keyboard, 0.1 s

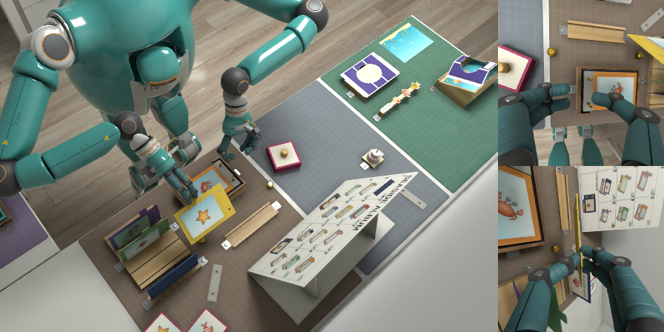R -88 1052 506, 63 60 -49, 40 -79 -46, 0, tips 0 -7 144, 12 6 146, -12 5 147. L 40 1091 656, 8 93 -36, -77 -17 -61, 28, tips 0 23 130, 12 -22 131, -12 -22 131. Base. Camera 2016, 5 87 50, 100 -6 0

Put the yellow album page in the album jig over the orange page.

R> d2 f7 w11 k3 l3 L> d3 r4 w1 k2 l1
